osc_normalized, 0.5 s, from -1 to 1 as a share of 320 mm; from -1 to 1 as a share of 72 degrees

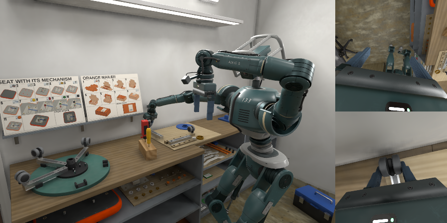R 490 -712 861, 14 -35 -93, -93 -38 0, 50. L 430 214 1202, 0 0 -100, 0 -100 0, 110. Base. Camera 771 931 1408, -26 -93 -25, -96 26 1

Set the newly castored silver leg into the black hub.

[-0.005, 0.013, 0.035, 0.000, 0.000, 0.000, 0.05, 0.000, 0.000, 0.000, 0.000, 0.000, 0.000, -1.00, 0.000, 0.000, 0.000]
